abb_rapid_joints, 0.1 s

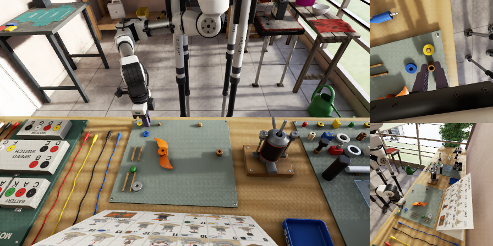R joints 99 84 -92 122 -96 92 -67, 564 -248 24, 0 0 -100, -100 0 0, 15. Torso joints 607. Base. Camera 1071 -28 582, -67 -9 -74, -7 100 -6
MoveAbsJ [99.1,83.7,-92.0,122.4,-96.4,91.5,-67.0], vmax, fine, tool0;
g_MoveTo 14.9;
Set_torso [606.9];
Set_base [0.0,0.0,0.0];

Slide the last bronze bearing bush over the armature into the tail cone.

MoveAbsJ [98.7,85.0,-89.9,122.8,-94.2,92.6,-66.3], vmax, fine, tool0;
g_MoveTo 9.6;
